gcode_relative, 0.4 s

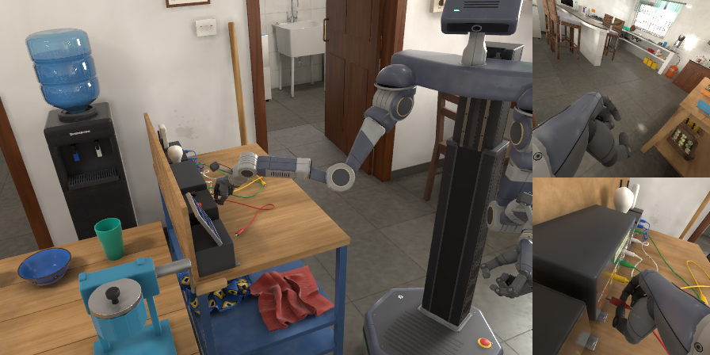R 531 -630 38, 38 -16 -91, -39 -92 0, 0, tips 18 36 106, 19 56 108, 7 45 63, -10 43 56, -22 42 51. L 450 269 151, 58 -58 -57, -71 -70 0, 12, tips 17 -28 107, 18 -67 107, 6 -43 74, -10 -40 66, -22 -40 59. Base. Camera 1265 475 815, -59 -66 -46, -73 69 -6

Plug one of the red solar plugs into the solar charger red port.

T1 G91 G1 X6.2 Y-2.7 Z0.6
T2 G91 G1 X0.0 Y0.0 Z0.0 A0.0 B0.0 C0.0 S12.8
